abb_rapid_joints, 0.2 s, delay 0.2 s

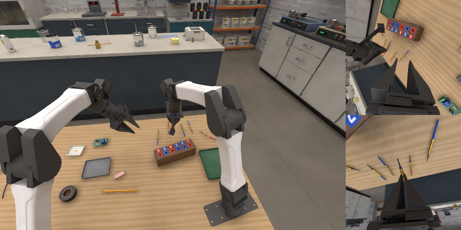R joints 13 24 86 49 98 26, 478 -210 924, 37 -6 -93, 24 97 3, 6. L joints 27 35 59 68 53 41, 402 -15 1025, -5 -66 -75, -16 75 -64, 29. Camera -80 -26 1503, 72 -23 -66, -31 -95 0
T_ROB_R: MoveAbsJ [13.0,24.1,86.0,49.4,98.4,25.7], vmax, fine, tool0;
T_ROB_R: g_MoveTo 5.6;
T_ROB_L: MoveAbsJ [26.9,34.6,58.8,68.0,52.6,41.3], vmax, fine, tool0;
T_ROB_L: g_MoveTo 29.1;

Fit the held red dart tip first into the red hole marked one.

T_ROB_R: MoveAbsJ [20.8,2.5,106.5,38.9,89.7,9.2], vmax, fine, tool0;
T_ROB_R: g_MoveTo 0.7;
T_ROB_L: MoveAbsJ [32.6,52.3,35.6,72.9,49.6,43.7], vmax, fine, tool0;
